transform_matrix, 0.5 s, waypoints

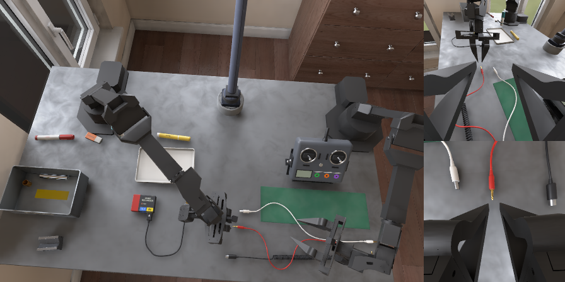R 455 11 30, 10 39 -91, 99 -6 8, 14. L 476 193 175, -37 -85 -37, -93 37 5, 48. Camera 579 -45 999, -39 -1 -92, -7 100 1
right matrix: 0.023 0.995 0.098 0.455 0.917 -0.060 0.394 0.011 0.397 0.081 -0.914 0.030; gripper: 0.014
left matrix: -0.093 -0.926 -0.366 0.476 -0.363 0.373 -0.854 0.193 0.927 0.054 -0.370 0.175; gripper: 0.048

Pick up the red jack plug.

right matrix: 0.045 0.993 0.110 0.456 0.916 -0.085 0.392 0.026 0.398 0.083 -0.914 0.014
left matrix: -0.094 -0.926 -0.366 0.476 -0.363 0.374 -0.853 0.193 0.927 0.053 -0.371 0.175
